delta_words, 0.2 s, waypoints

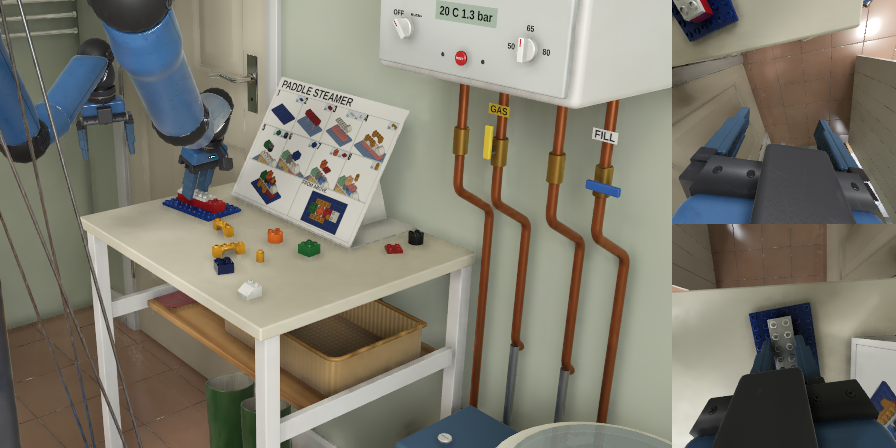R -305 639 1897, -26 93 24, 67 -1 74, 31. L -513 572 1971, 4 100 8, -94 6 -34, 94. Base. Camera 677, 1 35 94, 100 -2 0

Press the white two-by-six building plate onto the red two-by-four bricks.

R down 1 tipaway 0 open 10 L down 1 B500500500
